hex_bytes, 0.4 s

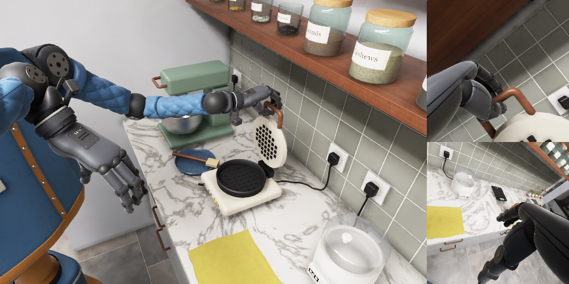R -189 401 405, 0 100 0, 94 0 -34, 96, tips 17 -13 122, 29 106 123, 6 107 125, -18 107 121. L 206 512 881, 66 70 28, -63 72 -29, 10, tips 17 -33 123, 25 -60 124, 6 -60 125, -14 -61 121. Camera 1760, 0 59 80, 100 0 0

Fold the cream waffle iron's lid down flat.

800800800800800800000800800800800800800800800800800800800810BDF5848837AF7FCFFF800800800800800800800800800800800800
